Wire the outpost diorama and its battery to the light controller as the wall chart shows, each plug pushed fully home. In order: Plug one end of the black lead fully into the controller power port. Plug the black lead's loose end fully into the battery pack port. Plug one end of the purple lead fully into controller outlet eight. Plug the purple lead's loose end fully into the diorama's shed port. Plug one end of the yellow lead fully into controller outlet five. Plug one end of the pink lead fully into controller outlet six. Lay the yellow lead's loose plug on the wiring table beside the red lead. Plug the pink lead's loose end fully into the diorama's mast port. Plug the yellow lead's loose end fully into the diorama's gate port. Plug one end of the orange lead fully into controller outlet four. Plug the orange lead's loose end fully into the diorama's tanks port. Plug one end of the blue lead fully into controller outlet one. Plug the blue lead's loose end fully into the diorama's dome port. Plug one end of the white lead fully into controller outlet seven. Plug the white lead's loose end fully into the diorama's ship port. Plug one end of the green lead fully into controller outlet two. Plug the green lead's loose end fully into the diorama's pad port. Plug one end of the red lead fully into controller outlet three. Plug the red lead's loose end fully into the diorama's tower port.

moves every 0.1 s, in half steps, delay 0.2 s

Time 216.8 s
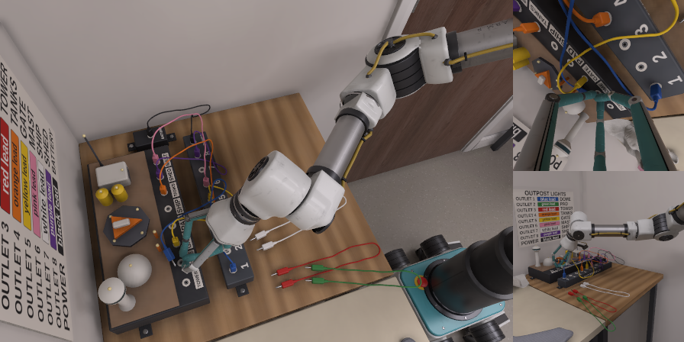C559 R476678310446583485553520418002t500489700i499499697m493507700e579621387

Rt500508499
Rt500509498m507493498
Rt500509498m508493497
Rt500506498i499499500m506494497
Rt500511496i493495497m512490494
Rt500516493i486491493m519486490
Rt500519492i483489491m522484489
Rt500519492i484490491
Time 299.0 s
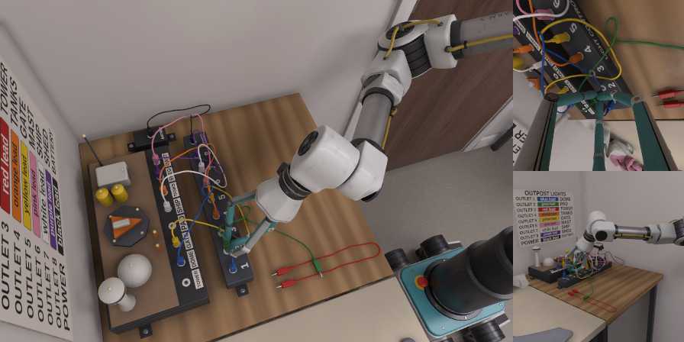C559 R498678318448583479564522426004t500489699i502501697m491507699e590627405

R503506498
R502506499
hold
hold
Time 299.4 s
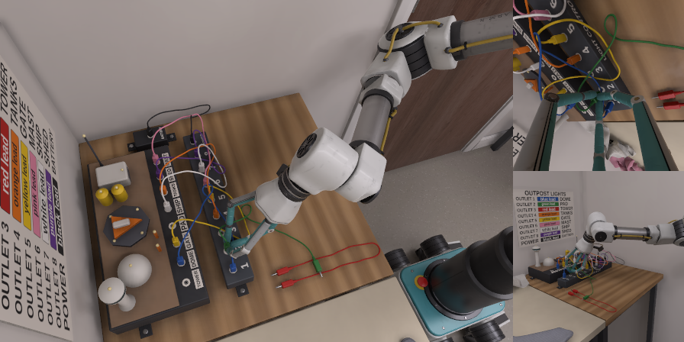C559 R498679318449584480564521426004t500489699i502501697m491507699e590627405

hold
R504502499
R504504499
R504508499i493496497m512491495
R504508499t500511496i491495496m514490494
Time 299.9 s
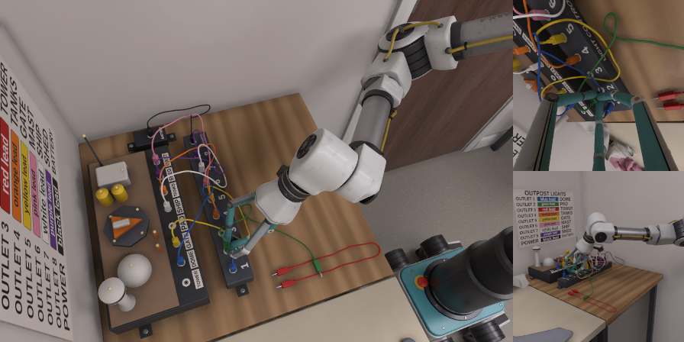C559 R498679318449584480564521426003t500489699i502501697m491507699e590627405

R504510499t500512496i490494495m516489493
R504510499500500500500t500513496i489494495m517489493
hold
hold
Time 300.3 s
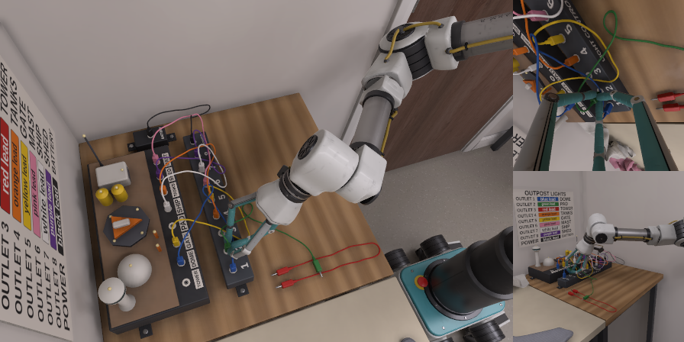C559 R499680318449583480564521426003t500489698i501501697m491507699e591628405

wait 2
Rt500511496i492495496m515489493
R503500501t500504499i501500500m507494497
Rt500497501i510505503m499499500
R502498499500498500500t500495501i513507503m496500500
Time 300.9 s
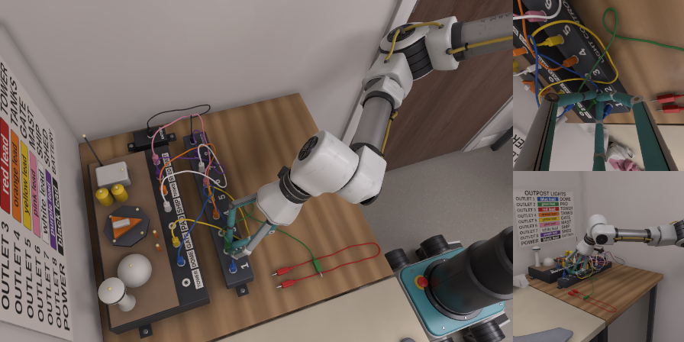C559 R499681318448583480564521426002t500490698i500501696m491507699e591628405

R501490497504496502500i513507503m495500500
R498480497508492504500t500497500i510505502
R497472495511490505500t500499500i508504502m496501501
R498474497509492503500m499501500
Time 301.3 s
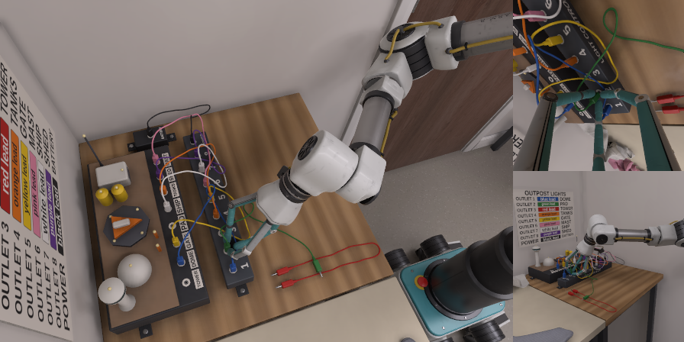C559 R499681318449583479564521427012t500486699i509506698m489507699e591628405

R499482496t500501500i503501501m501500500
R501490497503498501500i499499500
Ri497498499
Rt500502500i496498499m502499500
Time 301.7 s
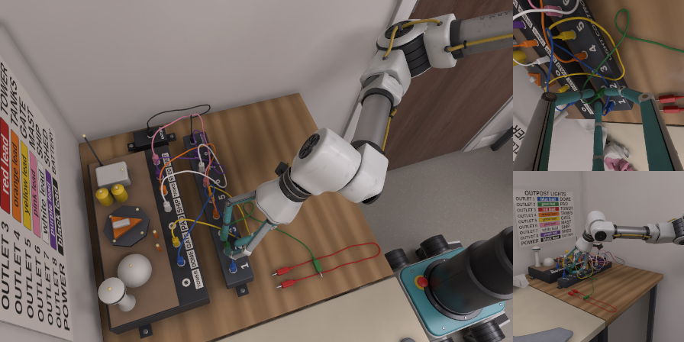C559 R498677318448583481567527431022t500484699i517510700m485508699e589626405

Rt500505500i494497499m504498500
hold
Rt500505500i496498500m504498500
Rt500505500i496498500m504498500
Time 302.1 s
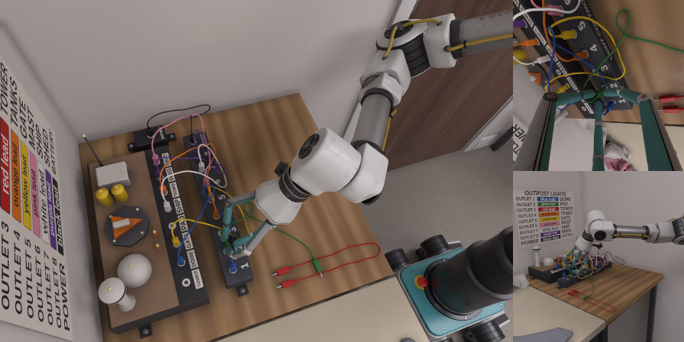C559 R498677318448583482568528432017t500486699i514508700m487507699e589626405

Rt500505500i496498500
Rt500499500i496498500m499500500
Rt500499500i496497500m499500500
Rt500506498i495497498m507496498
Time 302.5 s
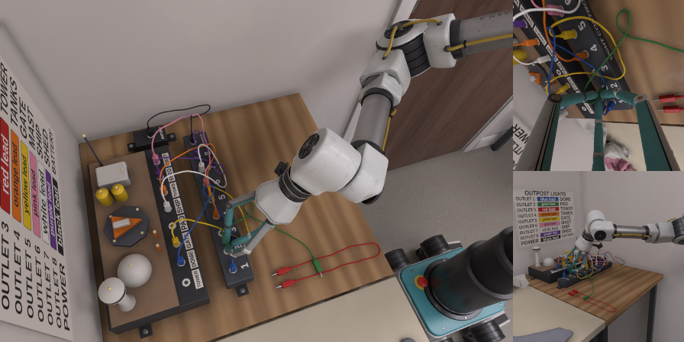C559 R498677318448583482568528432006t500492700i508505699m492505700e589625405

Rt500511496i491494495m513493495
Rt500508497i494497496m509494496
R504504499i496498498m507496497
R504510499
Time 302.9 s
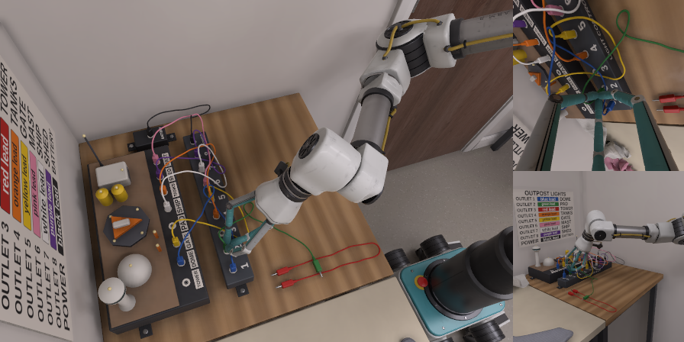C559 R498677318448583482568528432000t500495699i504502698m494504699e589625405

R506516501t500506498i494497498m507495497
R507520500
R508524502
R508526502i495496498
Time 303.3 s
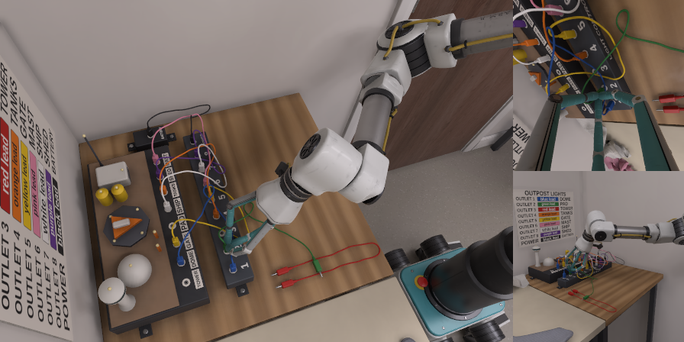C559 R498677318447583481568528432000t500495698i504503698m494503699e589626405

R508528502
R507530500t500507498
hold
hold
